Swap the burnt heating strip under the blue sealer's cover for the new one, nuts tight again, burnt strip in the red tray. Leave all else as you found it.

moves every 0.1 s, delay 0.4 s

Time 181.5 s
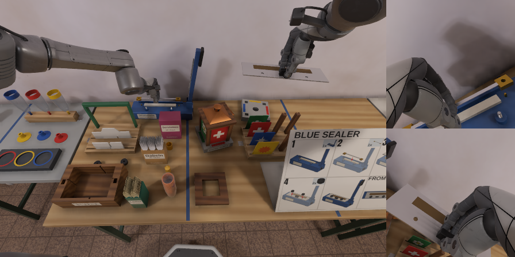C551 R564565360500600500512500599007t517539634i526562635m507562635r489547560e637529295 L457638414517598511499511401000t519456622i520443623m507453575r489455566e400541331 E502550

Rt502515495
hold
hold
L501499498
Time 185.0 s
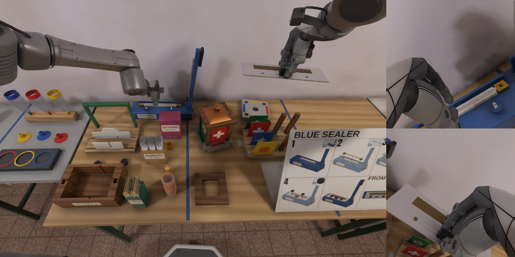C551 R564565361500600500512500599007t517539634i526562635m507562635r489547560e637529295 L458635408506599509498509400001t518461622i519436624m507453580r489457571e401536331 E502550

Lt500501501i500498502
Lt498509507i499488509m499499512
Lt495526512i501471512m498491533
Lt493538510i503463509m497462549
Lt494537503i506470502m500444539
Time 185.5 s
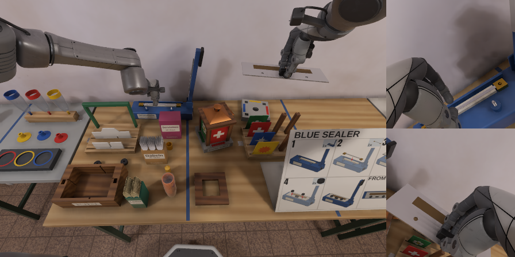C551 R564565361500600500512500599007t517539634i526562635m507562635r489547560e637529295 L458635408505599509498509400001t518461623i519436624m507453580r489457571e401535331 E502550

Li506482498m502452518
Lt498511498m502470503
Rt504515495
Rt504515495 Li501498499
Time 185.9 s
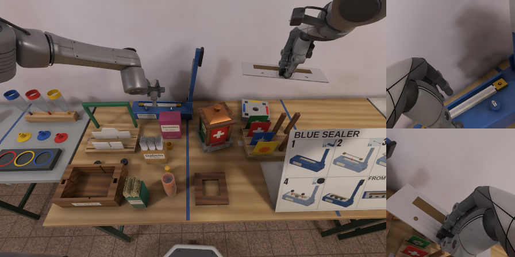C551 R564565361500600500512500599007t517539634i526562635m507562635r489547560e637529295 L458635408505599509498509400077t510499635i521395637m504418632r489457571e401535331 E502550

R492500504t504516495 L497494493t501495501i501502501m500506500
R479502512501500500500t504516495 L492487484t501491501i500505500m500511500
R466502520502499499500t505516495 L486480474500501500500t502489501i500507500m500512500
R456501524502499499500t505515495 L482475465t502490500i500509499m500510500e475476482
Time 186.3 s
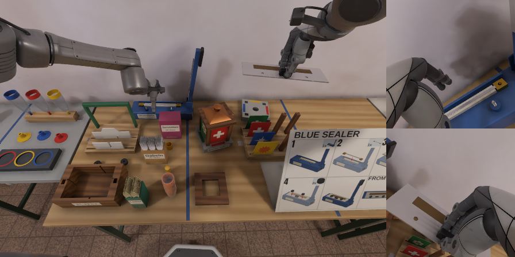C551 R564565361500600500512500599007t517539634i526562635m507562635r489547560e637529295 L458635408505599509498509400104t509510633i525388635m506388635r489457571e401535331 E502550

R451499524t505515494 L481473458t502490500i500510500m500510500
R449497522502500500500t505515494 L482475453499501500500t502490500i500510500m500510500
R449495520t505515495 L482477450499502500500t502490500i500510500m500510500
R448492519502499500500t505515495 L482479449t502490500i500510500m500510500
